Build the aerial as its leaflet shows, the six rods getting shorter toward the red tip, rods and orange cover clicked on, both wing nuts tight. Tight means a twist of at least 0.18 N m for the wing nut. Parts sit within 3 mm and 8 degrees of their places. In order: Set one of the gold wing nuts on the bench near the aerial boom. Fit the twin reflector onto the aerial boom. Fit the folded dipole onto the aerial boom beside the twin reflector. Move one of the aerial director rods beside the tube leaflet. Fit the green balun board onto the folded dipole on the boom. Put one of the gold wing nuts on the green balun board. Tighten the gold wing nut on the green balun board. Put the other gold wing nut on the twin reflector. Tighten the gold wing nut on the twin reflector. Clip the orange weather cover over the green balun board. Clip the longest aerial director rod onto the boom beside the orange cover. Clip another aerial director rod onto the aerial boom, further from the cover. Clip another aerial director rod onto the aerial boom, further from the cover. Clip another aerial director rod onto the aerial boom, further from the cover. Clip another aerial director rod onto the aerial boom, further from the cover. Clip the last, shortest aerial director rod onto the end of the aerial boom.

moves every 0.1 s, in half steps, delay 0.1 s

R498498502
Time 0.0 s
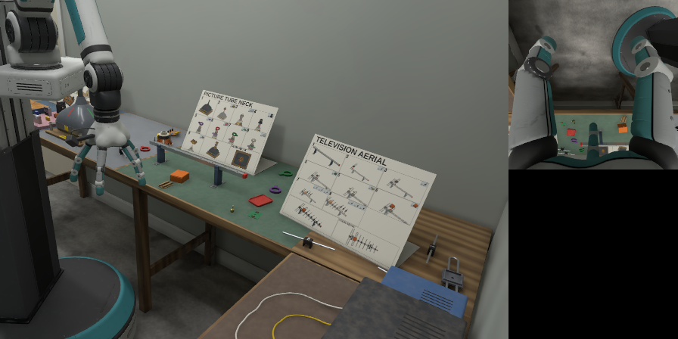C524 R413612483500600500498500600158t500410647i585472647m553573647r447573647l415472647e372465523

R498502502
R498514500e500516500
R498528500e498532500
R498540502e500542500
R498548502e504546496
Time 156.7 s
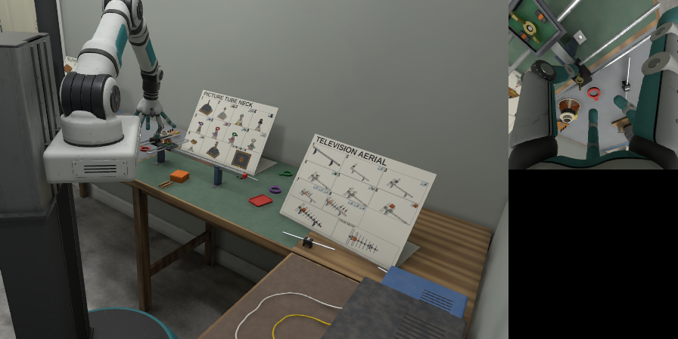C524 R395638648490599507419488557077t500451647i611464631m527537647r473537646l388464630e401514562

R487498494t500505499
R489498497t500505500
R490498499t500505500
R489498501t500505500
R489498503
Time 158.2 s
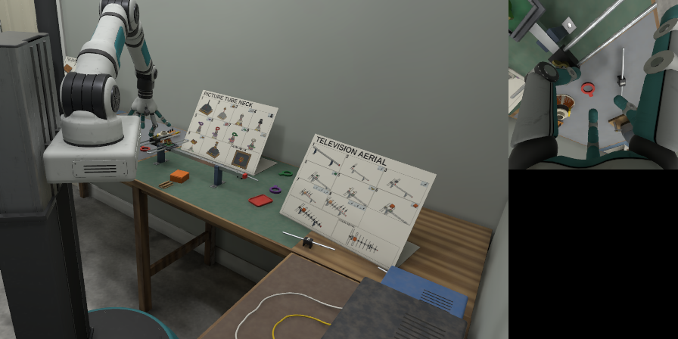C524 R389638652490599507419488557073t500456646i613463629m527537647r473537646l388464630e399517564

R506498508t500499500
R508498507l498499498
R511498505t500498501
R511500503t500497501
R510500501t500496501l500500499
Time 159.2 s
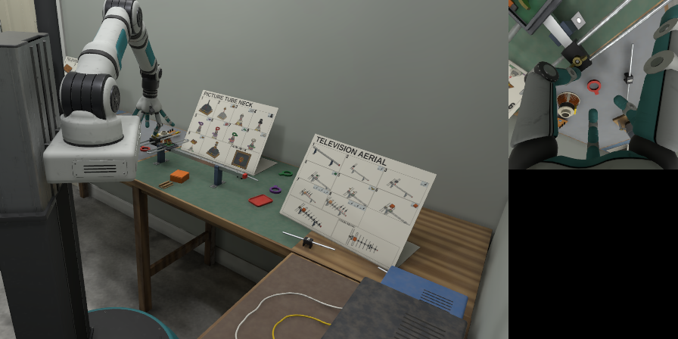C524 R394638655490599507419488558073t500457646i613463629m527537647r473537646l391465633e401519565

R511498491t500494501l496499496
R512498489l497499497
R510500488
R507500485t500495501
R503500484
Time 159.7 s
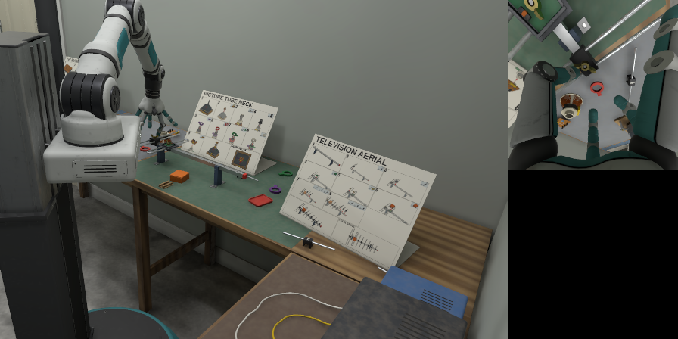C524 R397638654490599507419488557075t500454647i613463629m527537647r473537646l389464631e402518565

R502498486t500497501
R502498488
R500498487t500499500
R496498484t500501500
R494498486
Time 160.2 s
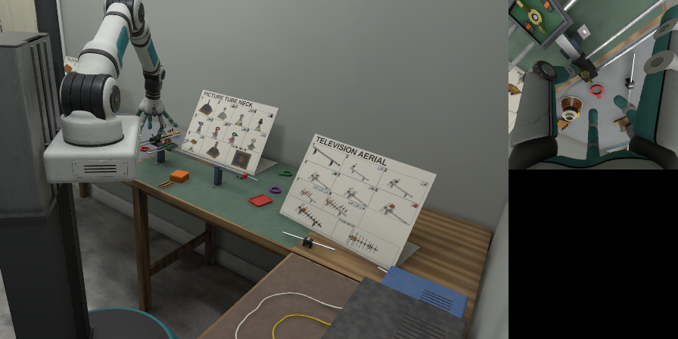C524 R397638651490599507419488557077t500451647i613463629m527537647r473537646l389464630e402516563

R493498488
R493498489t500502499
hold
R497498497t500503499
hold
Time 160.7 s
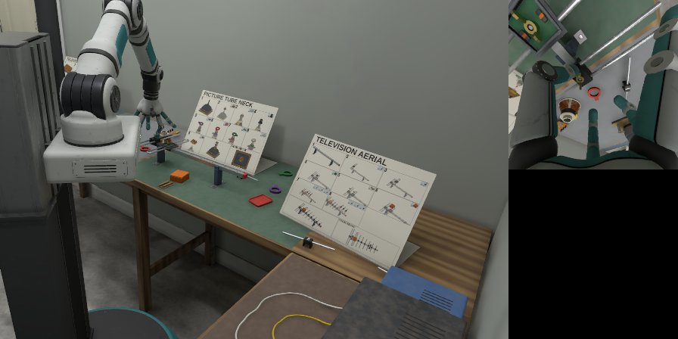C524 R396638649490599507419488557076t500452647i613463629m527537647r473537646l388464630e402514562

Rt500503499
Rt500504499
R497498497
R494498494t500504500
R490496493
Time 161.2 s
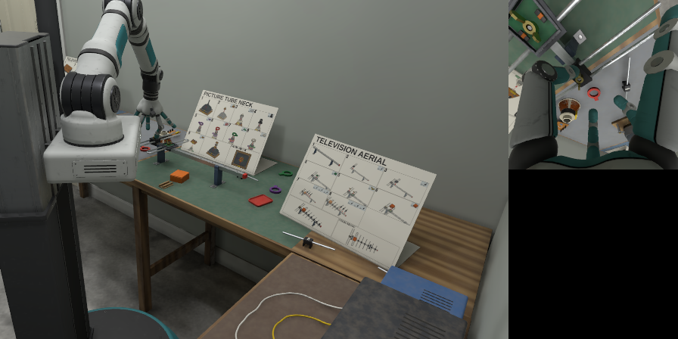C524 R395638648490599507419488557075t500453646i613463629m527537647r473537646l388464630e401514562

R487496494t500504500
R487498496
R488498498
R489498501
R489498501
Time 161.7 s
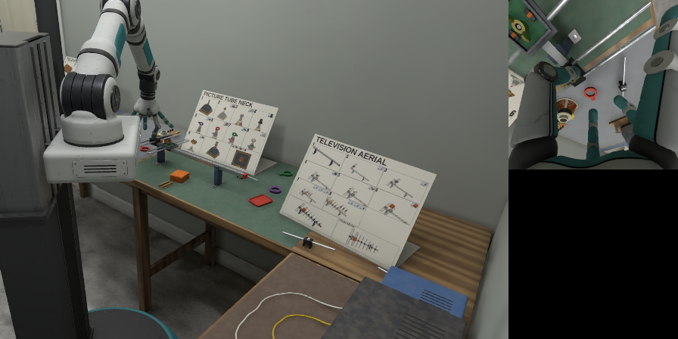C524 R392638648490599507419488557075t500454647i613463629m527537647r473537646l388464630e400514562

R489498503t500504499
R490498505
R491498508
R491498510
R492498512t500506498
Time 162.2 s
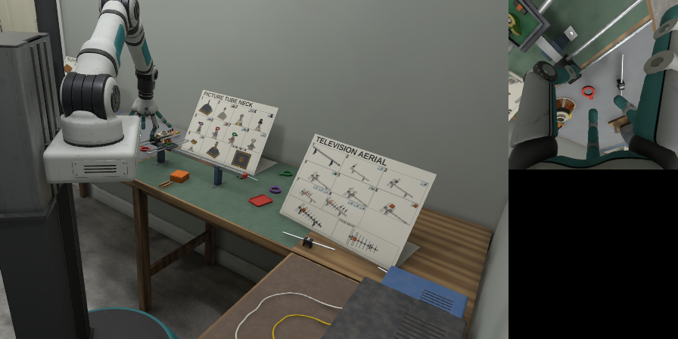C524 R390638649490599507419488557076t500452647i613463629m527537647r473537646l388464630e399515563

R494498513
R499498496t500509498
R500498494t500510498
Rt500509498
Rt500507499
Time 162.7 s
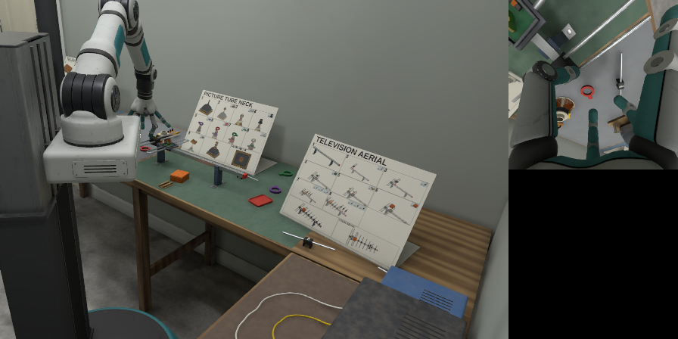C524 R389638649490599507419488558075t500455646i613463629m527537647r473537646l388464630e399515563

hold
hold
R505496512502514501500t500505499
R510494522502530501500
R513494525502534499500t500504499
R514496523502534499500
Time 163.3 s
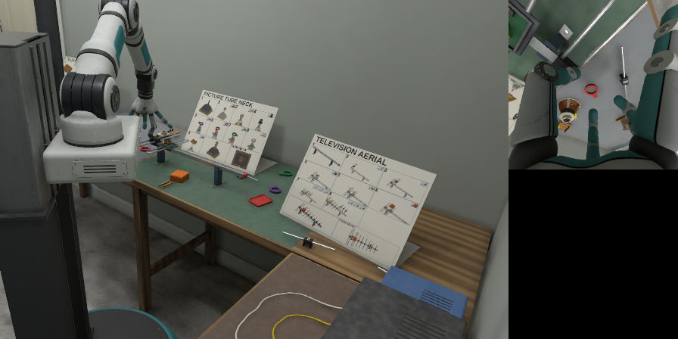C524 R390638652492599508431488572074t500456646i613463629m527537647r473537646l388464630e399516564

R514496523502534501500
R518494524502532499500t500504500
R520494523502532499500
R521496521504532499500
R523496520504532499500t500507499
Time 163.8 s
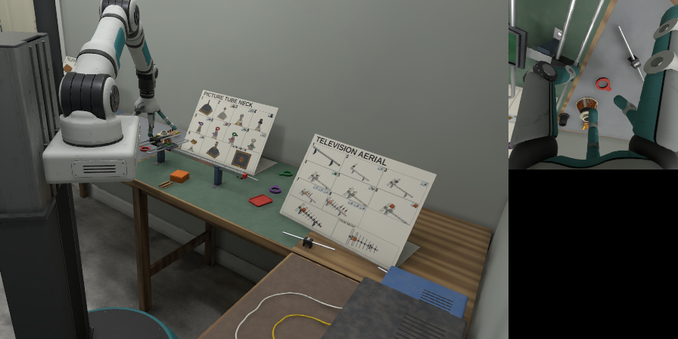C524 R393638655494599509457489589076t500452647i613463629m527537647r473537646l388464630e399518565

R526496518502532499500
R528498519502532499500t500509498
R530498518504530499500
R533496516505530497500t500510498
R534496510503528497500t500507498
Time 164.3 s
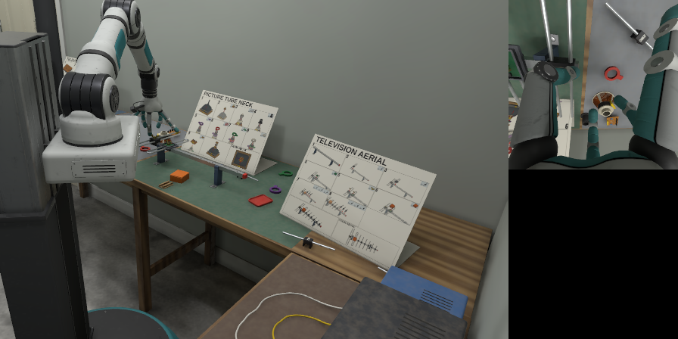C524 R396638659498599511494489599075t500454647i613463629m527537647r473537646l388464630e400520566

R529498509502514499500t500508498
hold
R520498504503494497500
hold
hold
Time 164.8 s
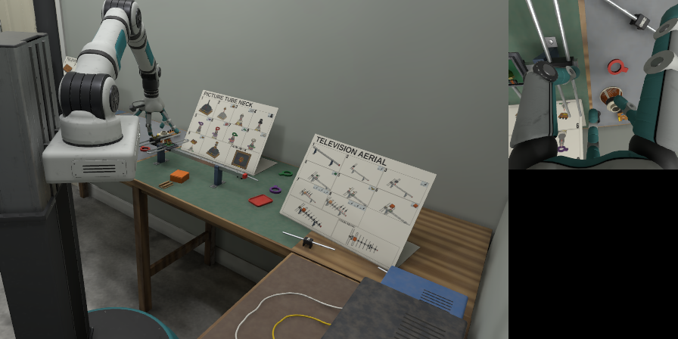C524 R398638659499599512503488599075t500454647i613463629m527537647r473537646l388464630e400520566

R528498504501508496500
R536498505501524496500
R541498504502528499500t500509498
R541498502502526499500
R533498502501512496500
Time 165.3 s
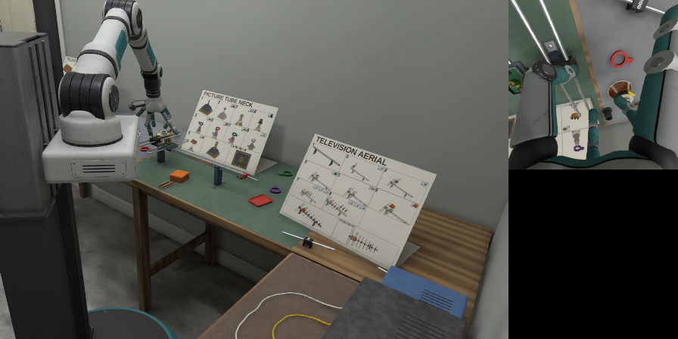C524 R401638660501599512525489596076t500452647i613463629m527537647r473537646l388464630e401520566

R527498502t500512498
hold
Rt500514497
Rt500515497
hold
Rt500516496
Rt500517496
R525498501501494496500
R529498500501506496500t500517496
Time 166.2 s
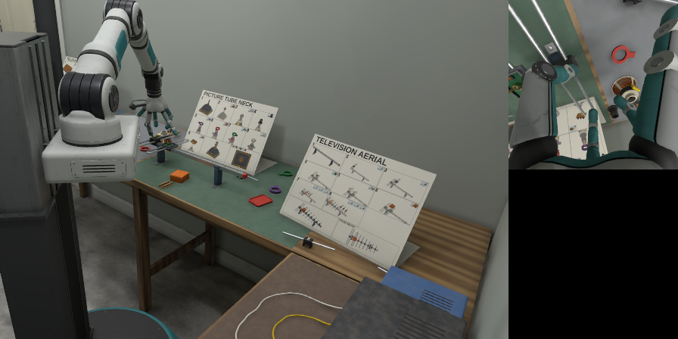C524 R402638660502599511531489594077t500451647i613463629m527537647r473537646l388464630e401520566

R534498498501520496500t500518496
R537498496501526496500
R533498495501524496500t500511497
R512498495501514498500t500492502
R501498498501504498500t500487503
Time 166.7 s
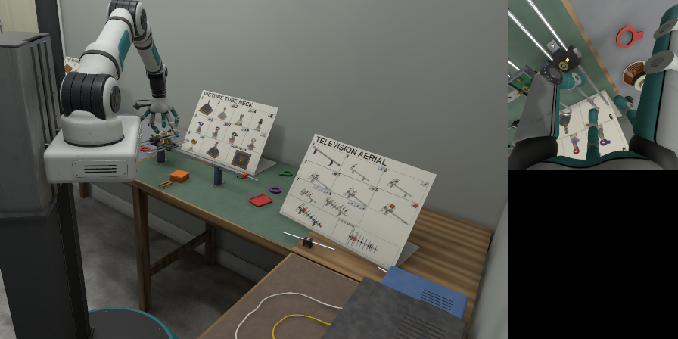C524 R409638659506599511551488585065t500468643i613463629m527537647r473537646l388464630e403520566

R499498498
Rt500494501
hold
hold
R502498499
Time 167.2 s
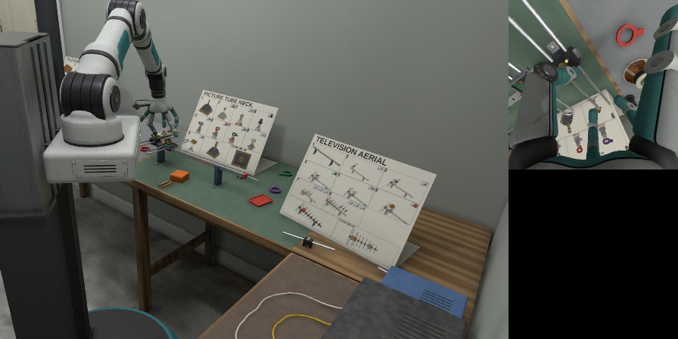C524 R408638659507599511552488584074t500455646i613463629m527537647r473537646l388464630e403520566

R507498496
R510498495
R510498495
R509498492
R509498490
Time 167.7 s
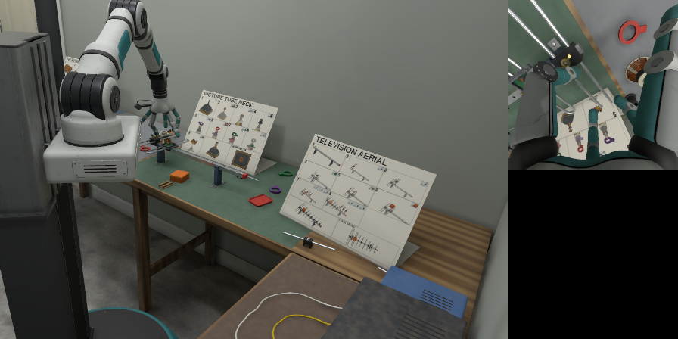C524 R411638658507599511552488584074t500455646i613463629m527537647r473537646l388464630e404519566

R507496490
R505496489
R503498489
R502500486
R500500485
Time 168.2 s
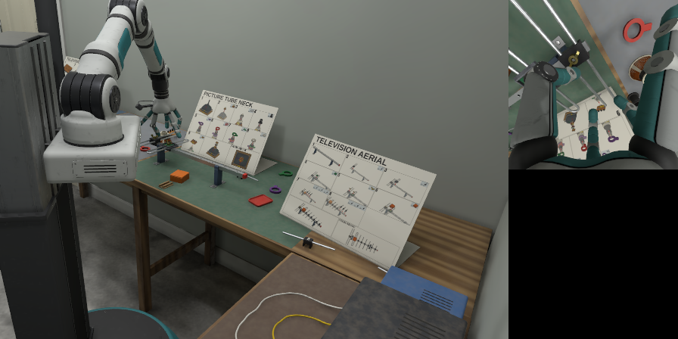C524 R412638656506599511553487584073t500457646i613463629m527537647r473537646l388464630e405517564

R501500484t500496501
R499500483
R494500484t500492502
R491502483t500490502
R500498500500500500500t500487503
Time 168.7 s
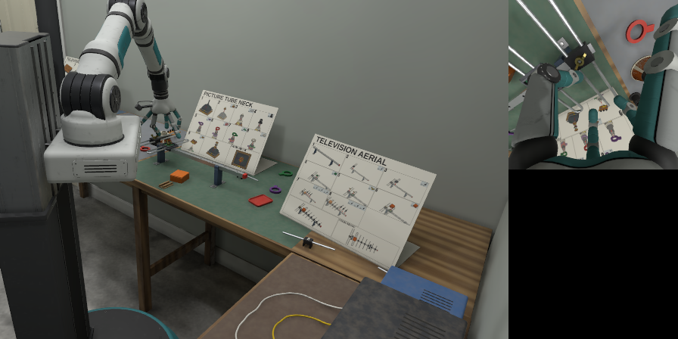C524 R412637654507599511553487584068t500464644i613463629m527537647r473537646l388464630e404515563

Rt500484503
Rt500485502
Rt500487502
Rt500486502
Rt500486502
R497504491500508500500t500486502
